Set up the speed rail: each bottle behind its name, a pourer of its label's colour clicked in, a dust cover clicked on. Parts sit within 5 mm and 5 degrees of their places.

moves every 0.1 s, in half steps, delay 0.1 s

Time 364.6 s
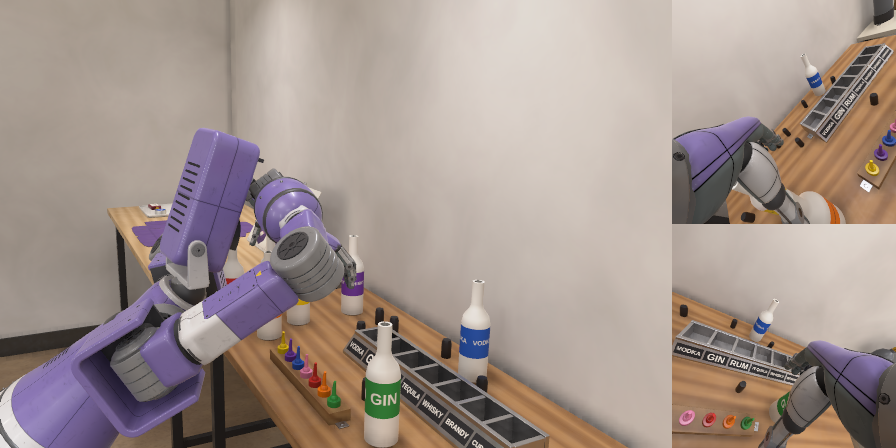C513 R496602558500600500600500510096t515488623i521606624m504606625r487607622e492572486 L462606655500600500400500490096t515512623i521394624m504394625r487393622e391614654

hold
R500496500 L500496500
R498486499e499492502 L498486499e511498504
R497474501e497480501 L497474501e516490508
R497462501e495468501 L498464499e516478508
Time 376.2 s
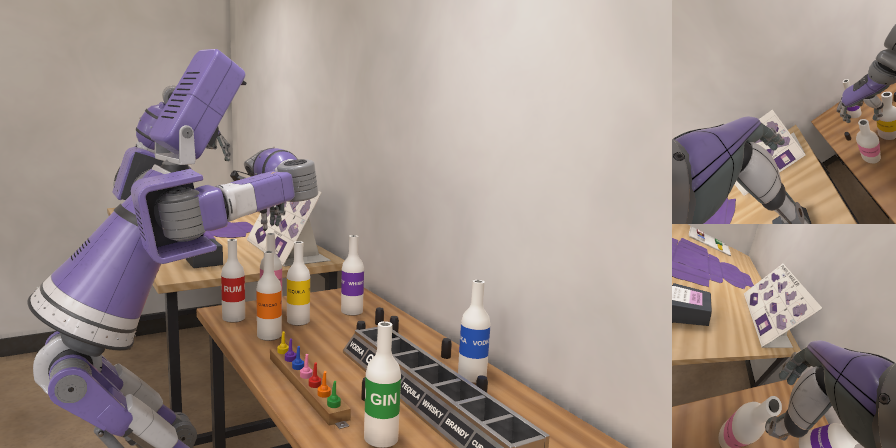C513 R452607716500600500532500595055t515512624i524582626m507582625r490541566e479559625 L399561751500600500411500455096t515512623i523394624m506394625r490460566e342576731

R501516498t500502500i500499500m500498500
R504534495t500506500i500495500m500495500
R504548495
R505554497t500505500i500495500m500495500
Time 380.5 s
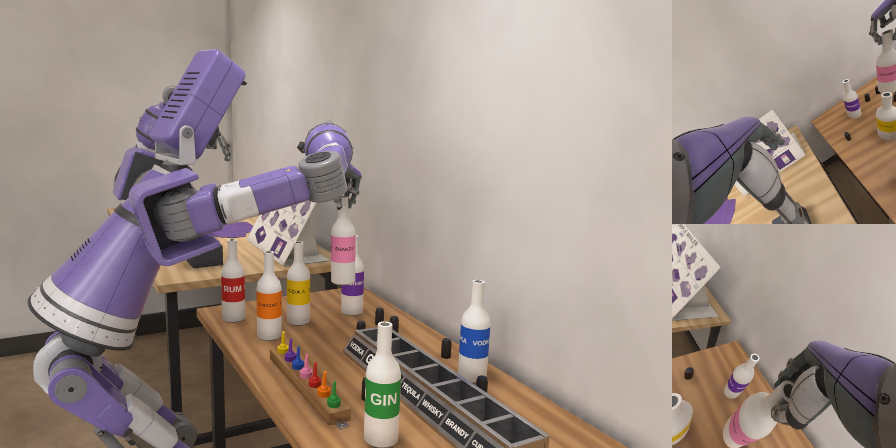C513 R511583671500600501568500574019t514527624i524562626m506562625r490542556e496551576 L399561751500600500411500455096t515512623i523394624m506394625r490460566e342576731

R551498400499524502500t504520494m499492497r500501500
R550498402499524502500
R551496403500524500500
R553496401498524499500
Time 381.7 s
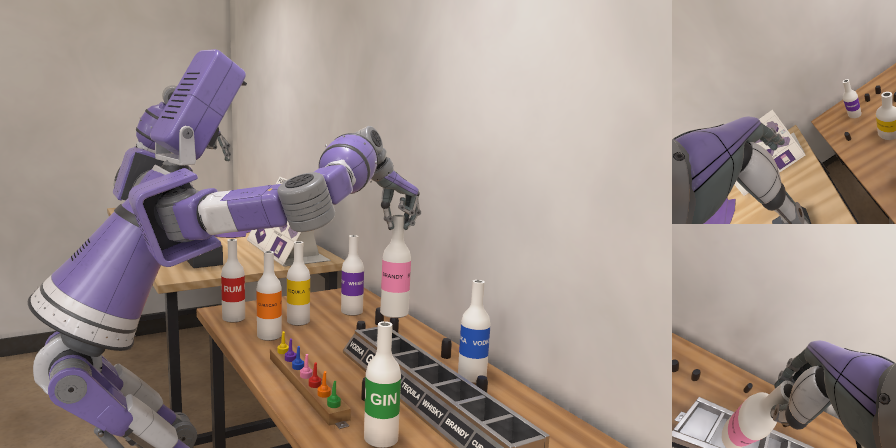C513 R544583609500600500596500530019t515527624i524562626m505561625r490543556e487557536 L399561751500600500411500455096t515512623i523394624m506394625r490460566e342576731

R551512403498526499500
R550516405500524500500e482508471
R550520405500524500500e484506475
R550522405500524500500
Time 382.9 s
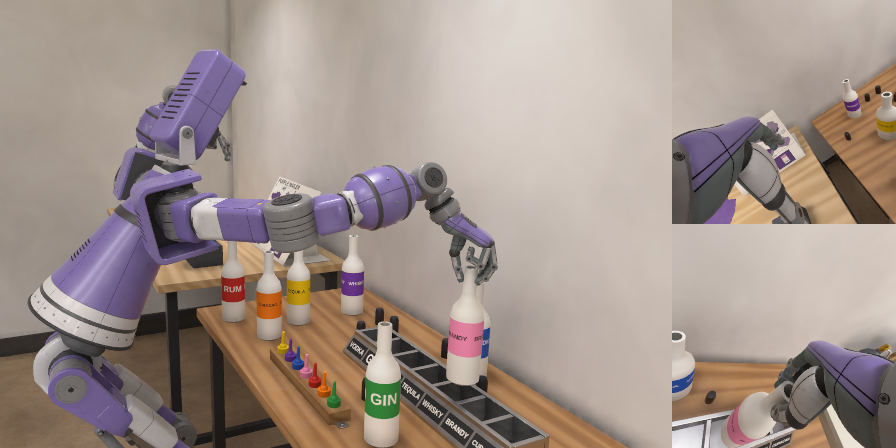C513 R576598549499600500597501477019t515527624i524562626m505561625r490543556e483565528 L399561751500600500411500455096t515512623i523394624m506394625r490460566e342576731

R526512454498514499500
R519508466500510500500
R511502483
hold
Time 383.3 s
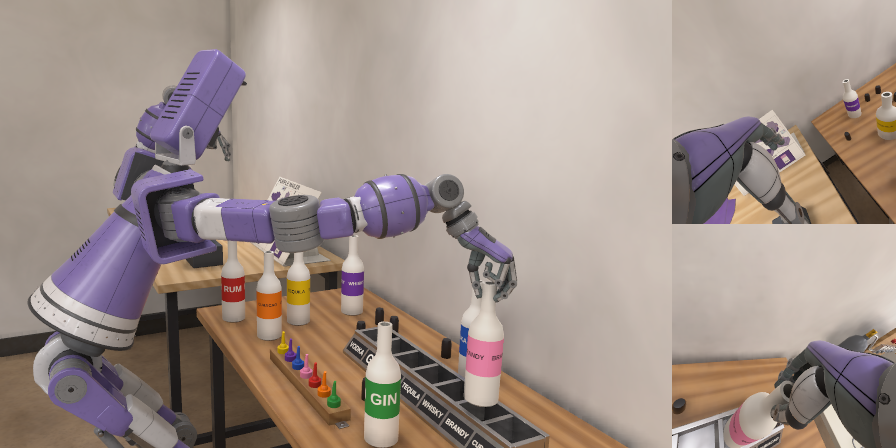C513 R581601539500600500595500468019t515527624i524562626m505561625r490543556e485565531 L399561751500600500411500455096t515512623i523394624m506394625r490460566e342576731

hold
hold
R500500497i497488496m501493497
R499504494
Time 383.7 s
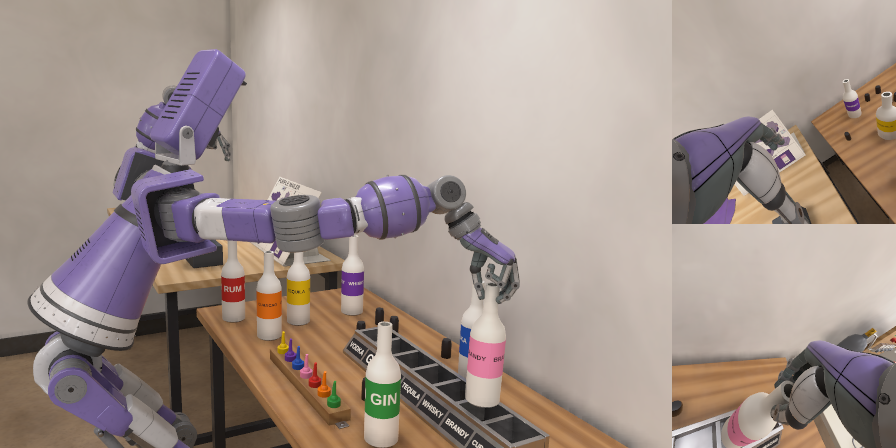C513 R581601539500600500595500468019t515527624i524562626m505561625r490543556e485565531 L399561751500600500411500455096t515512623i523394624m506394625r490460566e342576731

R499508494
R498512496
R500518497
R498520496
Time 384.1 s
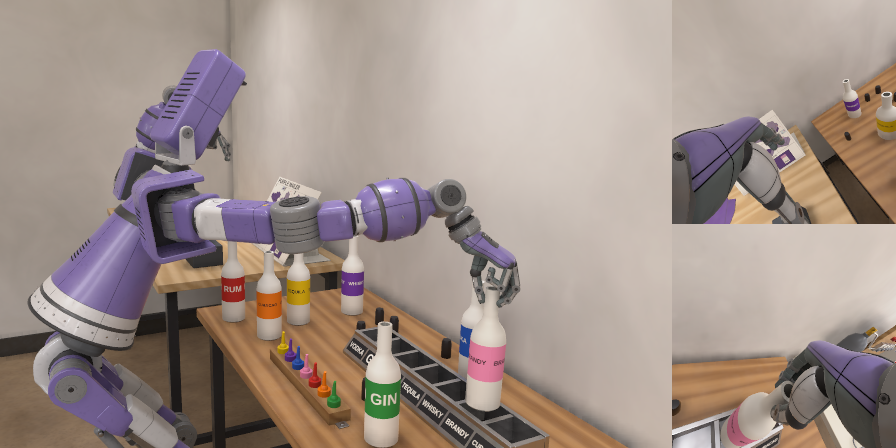C513 R581604538500600500595500468019t515527624i523562626m507562625r490543556e485566530 L399561751500600500411500455096t515512623i523394624m506394625r490460566e342576731

R500520497e498500496
R500516500
R500508500
hold
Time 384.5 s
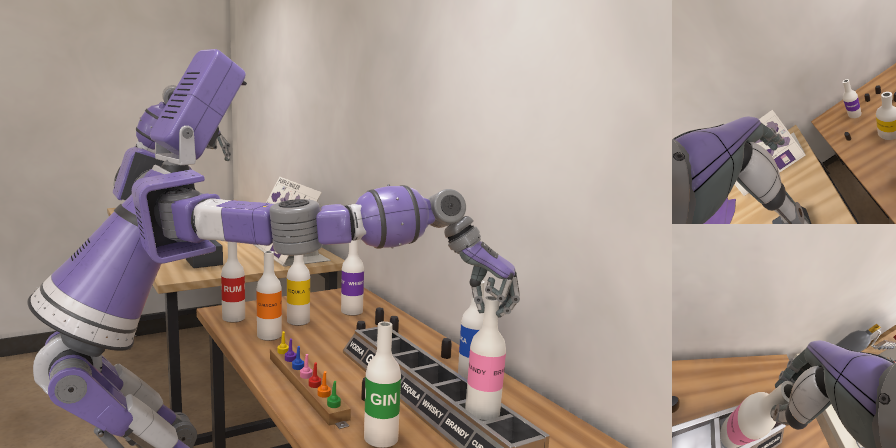C513 R581608537500600500595500468019t515527624i523562626m507562625r490543556e484567530 L399561751500600500411500455096t515512623i523394624m506394625r490460566e342576731

hold
hold
hold
R499514502
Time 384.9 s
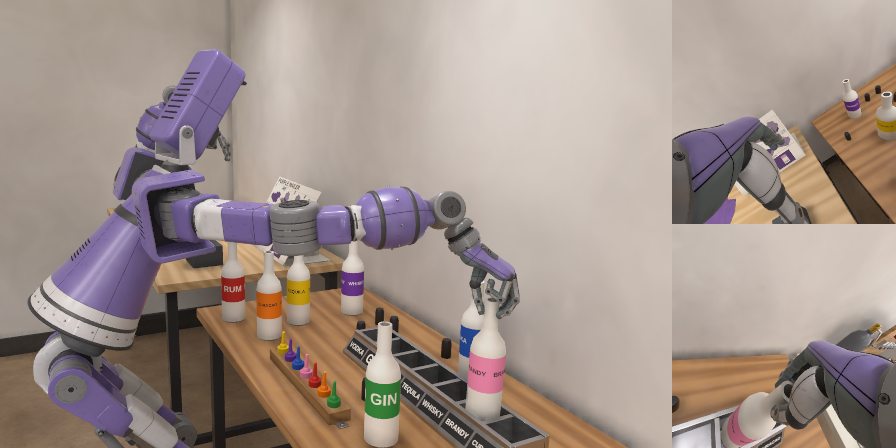C513 R581609537500600500595500468019t515527624i523562626m507562625r490543556e484567530 L399561751500600500411500455096t515512623i523394624m506394625r490460566e342576731

R499532502
R500542500
R501538498
R498530499
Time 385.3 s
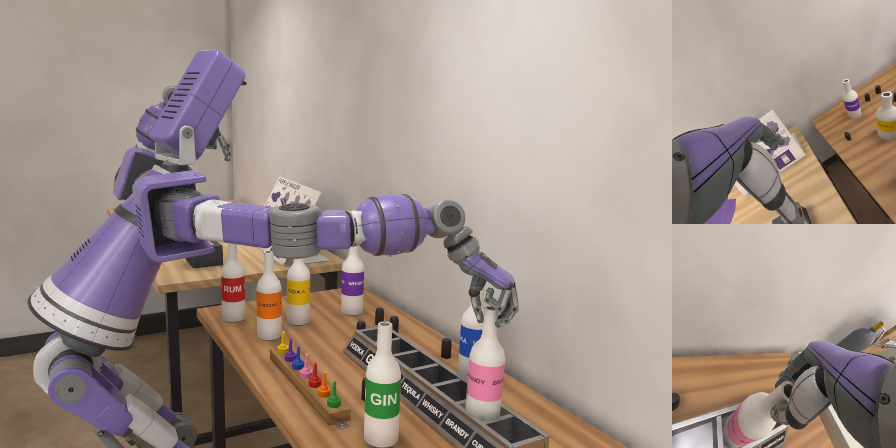C513 R582615537500600500595500468019t515527624i523562626m507562625r490543556e484569529 L399561751500600500411500455096t515512623i523394624m506394625r490460566e342576731

R497518500
R498508499
R500502500
hold
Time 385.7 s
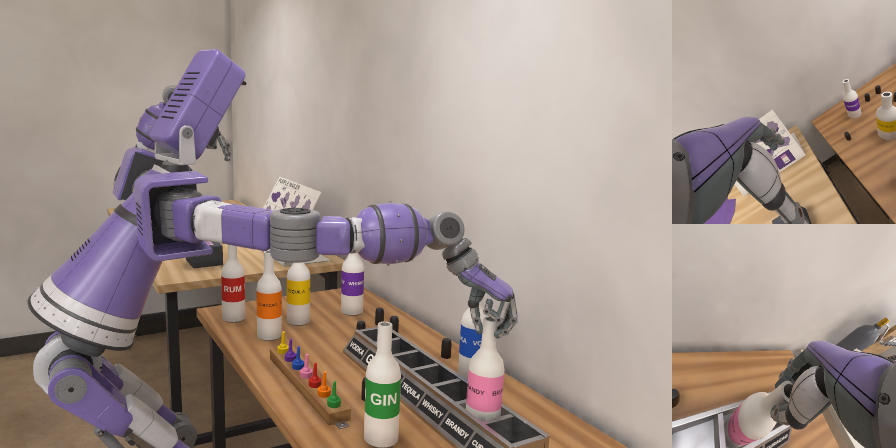C513 R581619537500600500595500468019t515527624i523562626m507562625r490543556e484570529 L399561751500600500411500455096t515512623i523394624m506394625r490460566e342576731

hold
Rt501515496i499491497m499494498
Rt500505499i500497499m500498499
Rt500499500i500501500m500501500
Rt500499500m501502500
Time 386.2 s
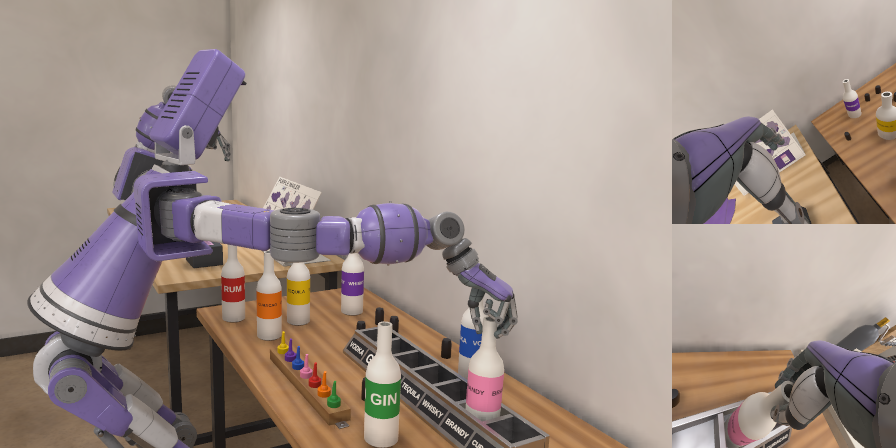C513 R581619537500600500595500468022t514526624i524563626m506562625r490543556e484570529 L399561751500600500411500455096t515512623i523394624m506394625r490460566e342576731

Rt500499500i499502500m500502500
R500498500t500498500i500503500m500503500
R500488500t501495500i500507500m500507500r500499502
R500476500t501490500i500512500m500512500r500499505
R500466500t501485499i500515499m500515500r500499505
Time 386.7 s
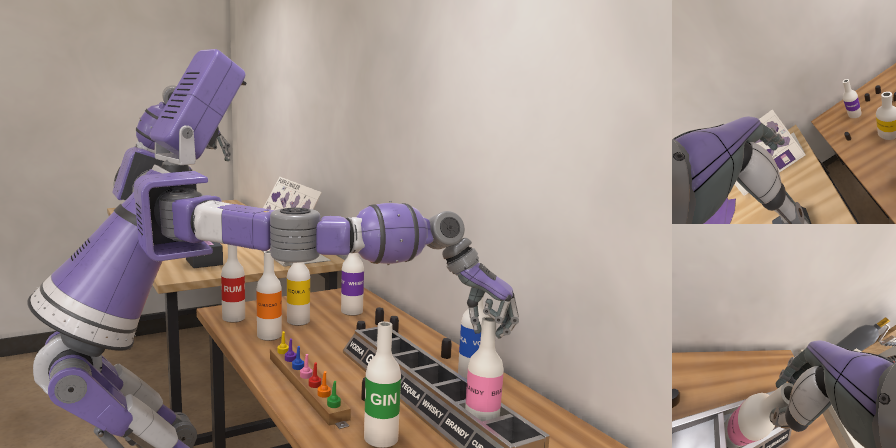C513 R581617537500600500595500468032t515521625i523568626m507568625r490543557e484569529 L399561751500600500411500455096t515512623i523394624m506394625r490460566e342576731

R500464503t500490500i500512500m500512500r500499505
R497464513500498500500t500496500r500499505
R492470529499494502500t500501500r500499504
R487476548500490500500r500499503
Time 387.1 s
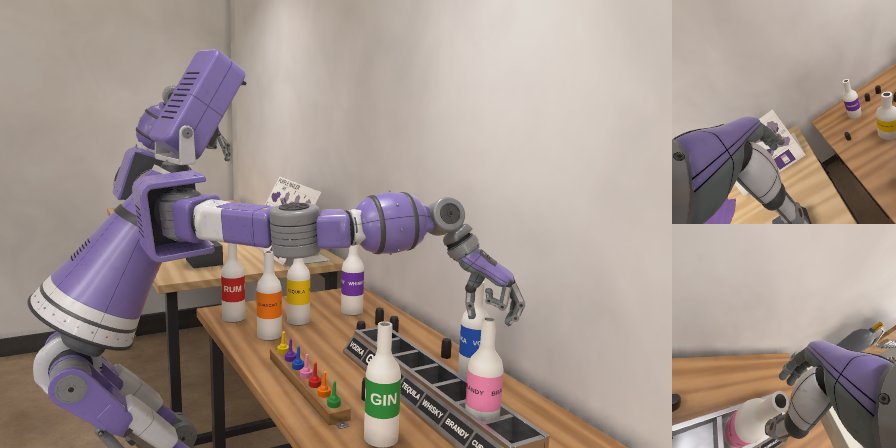C513 R581611538500600500595500469057t515510624i523582626m507582625r490541563e484568529 L399561751500600500411500455096t515512623i523394624m506394625r490460566e342576731

R485480567500486500500
R479482585500484500500
R475480600500480500500
R472476606500478500500e507486511
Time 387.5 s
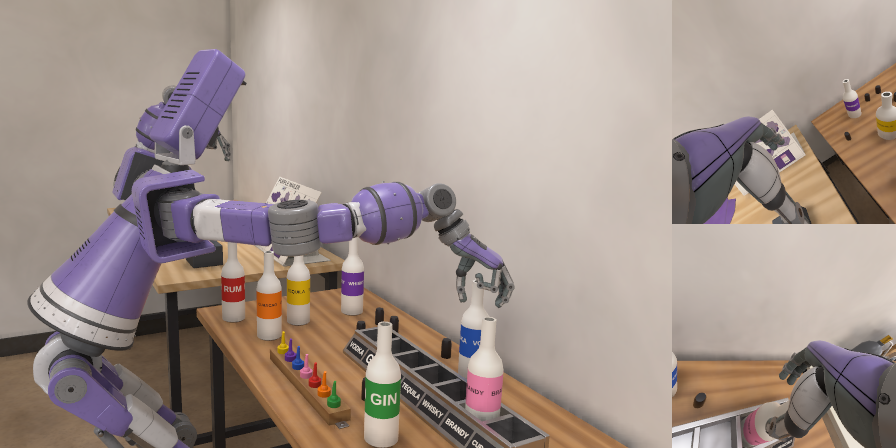C513 R578606552500600500597500477056t515511624i523582626m507582625r490540566e484567529 L399561751500600500411500455096t515512623i523394624m506394625r490460566e342576731

R472476606500480500500e512486517
R471478607502480501500e515488522
R470484606500480503500e515492530
R471482604500480500500e518486532
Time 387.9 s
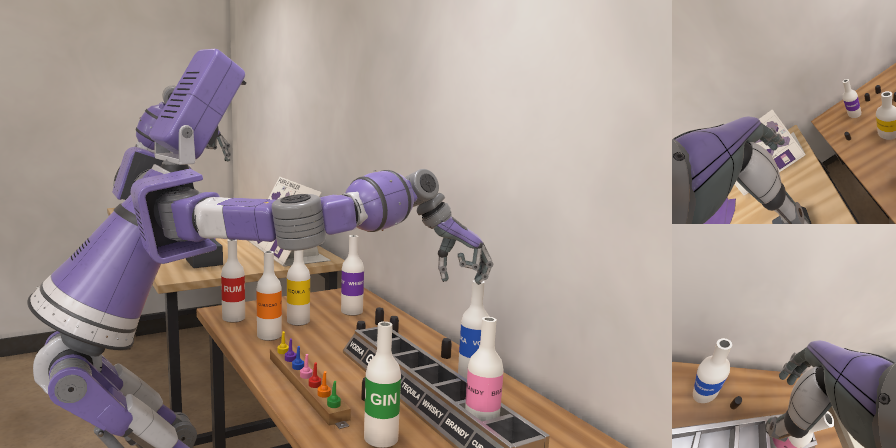C513 R572602574500600500600500492056t515511624i523582626m507582625r490540566e486564532 L399561751500600500411500455096t515512623i523394624m506394625r490460566e342576731

R466490604500482500500
R464492604502484501500
R461500604502484501500
R460504601500484500500
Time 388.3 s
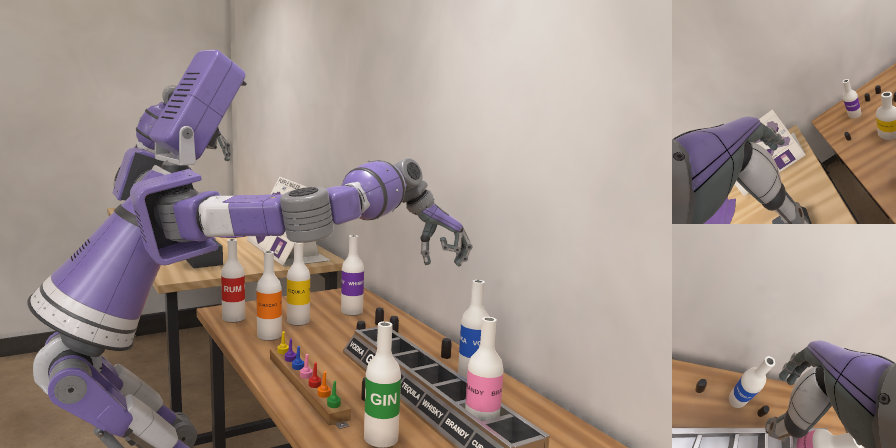C513 R565599596500600500600500506056t515511624i523582626m507582625r490540566e490562539 L399561751500600500411500455096t515512623i523394624m506394625r490460566e342576731

R458506602500486500500
R456506603500486500500
R458506605500486500500
R458508605502486501500e518494558
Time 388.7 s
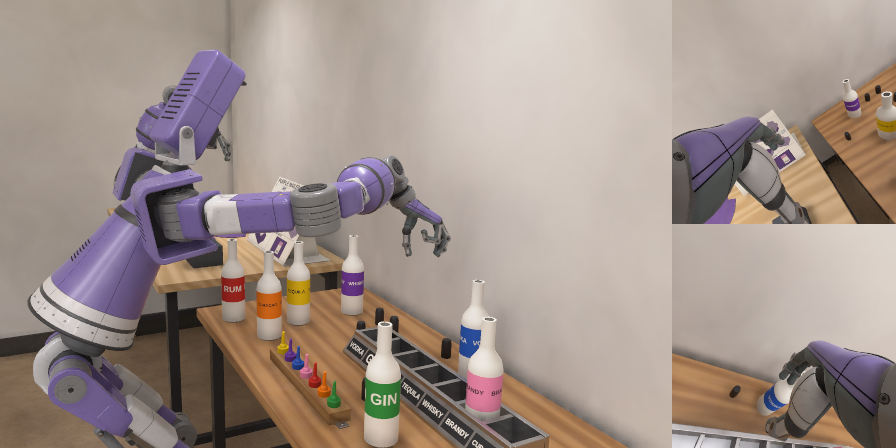C513 R556600618500600500599500516056t515511624i523582626m507582625r490540566e494562549 L399561751500600500411500455096t515512623i523394624m506394625r490460566e342576731

R456508603502486501500e516492564
R458508602500486500500e513492567
R456508603500486500500
R456506603500486500500
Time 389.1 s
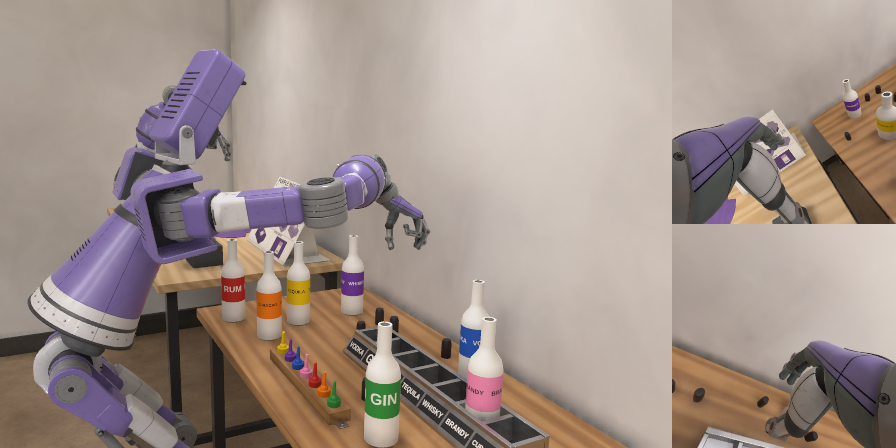C513 R546602642500600500596500527056t515511624i523582626m507582625r490540566e498560566 L399561751500600500411500455096t515512623i523394624m506394625r490460566e342576731

R456506603500486500500
R458506605500484500500
R458508605502482501500
R459508603503482500500
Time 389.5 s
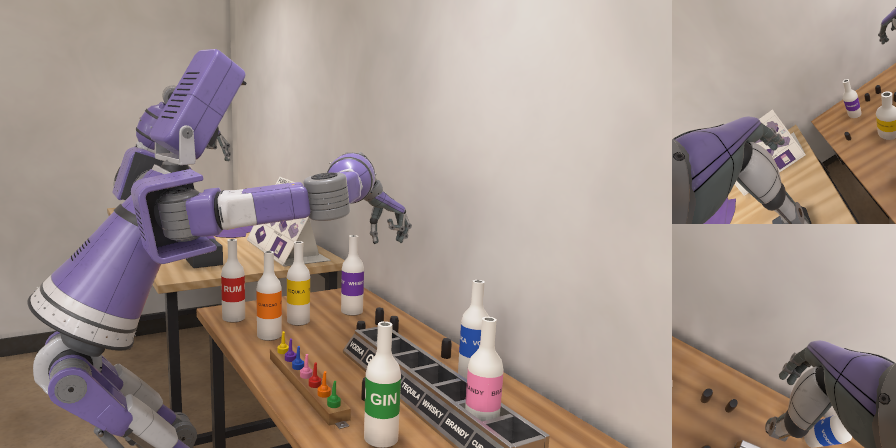C513 R537603664500600499593501538056t515511624i523582626m507582625r490540566e498560583 L399561751500600500411500455096t515512623i523394624m506394625r490460566e342576731

R459510603501482498500
R459510603500480500500
R458510605500478500500
R459508603501480498500
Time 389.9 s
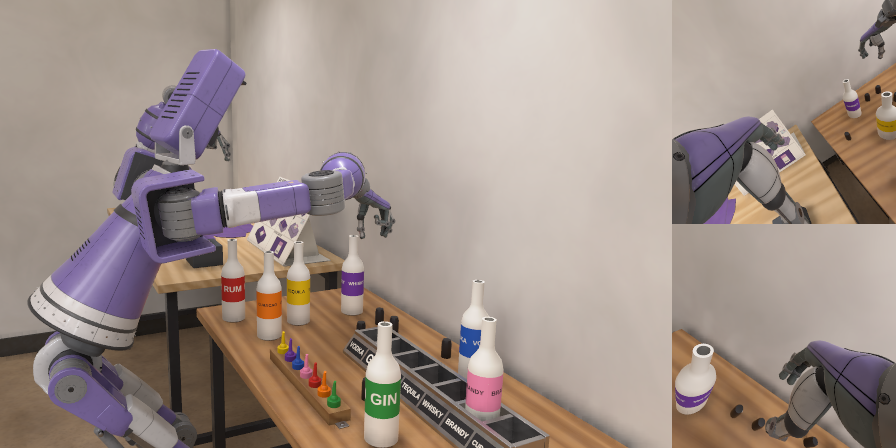C513 R528605686499600499586501551056t515511624i523582626m507582625r490540566e494562602 L399561751500600500411500455096t515512623i523394624m506394625r490460566e342576731

R462508600501482498500
R465508589501482498500
R469506575500484500500
R478504557501488498500
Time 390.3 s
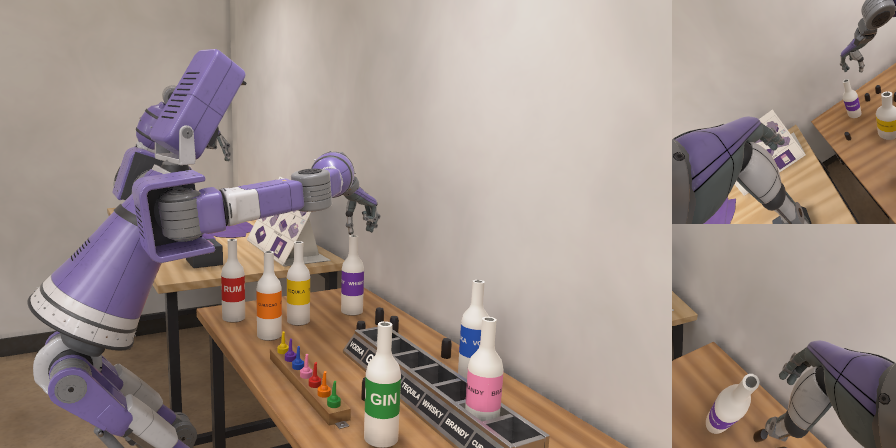C513 R521607704500600499580501561056t515511624i523582626m507582625r490540566e487563615 L399561751500600500411500455096t515512623i523394624m506394625r490460566e342576731

R486502540503494500500
R494502521503496500500
R498500506500498500500
hold
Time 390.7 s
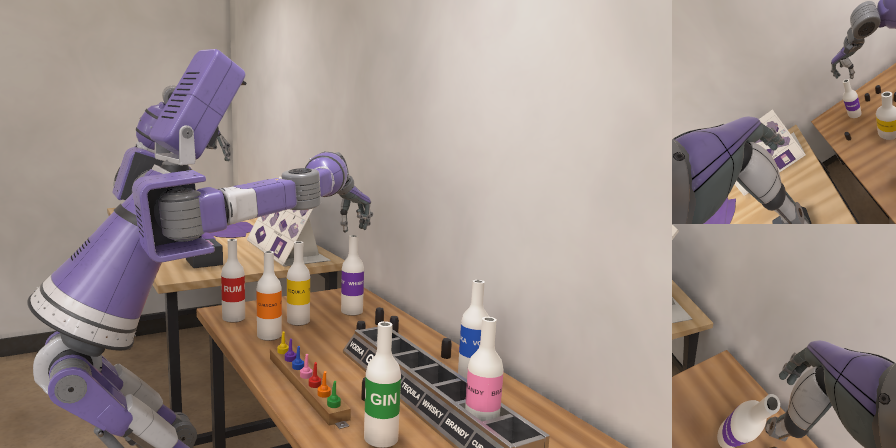C513 R518608713500600500575500566056t515511624i523582626m507582625r490540566e481564623 L399561751500600500411500455096t515512623i523394624m506394625r490460566e342576731

R500500500
R500504500t500503500i500498499m500497500
R500516500t500505500i500496499m500495500
R498532499t500505500i501496500
